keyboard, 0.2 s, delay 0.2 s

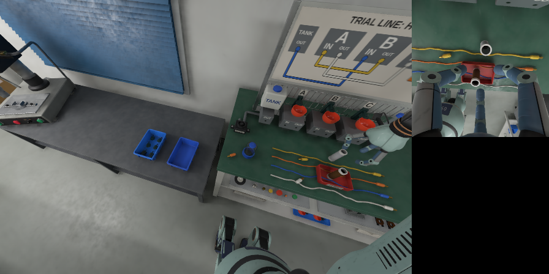R 592 507 252, -1 100 -1, 73 0 -68, 58, tips 0 -37 146, 32 19 146, -32 19 147. Base. Camera 647, 0 84 54, 100 0 0

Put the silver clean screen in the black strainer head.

> d4 f15 w9
